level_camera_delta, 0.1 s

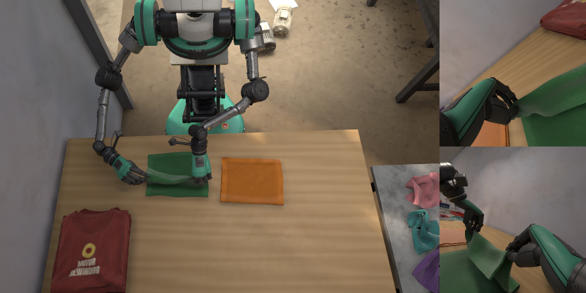R -311 1262 415, 74 63 -24, 34 -66 -67, 0, tips 16 41 125, 23 53 126, 4 51 126, -13 47 122, -27 49 109. L -89 1276 411, 1 99 -10, -8 10 99, 2, tips 16 -41 123, 21 -58 125, 4 -57 125, -13 -53 122, -28 -55 110. Base. Camera 2176, 0 92 40, 100 0 0

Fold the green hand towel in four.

R500513513492496508500t501517494i498488496m500495498r500500500 L500509510504500500498t500491497i500508497m500502499r500499500l500499500 B500500500
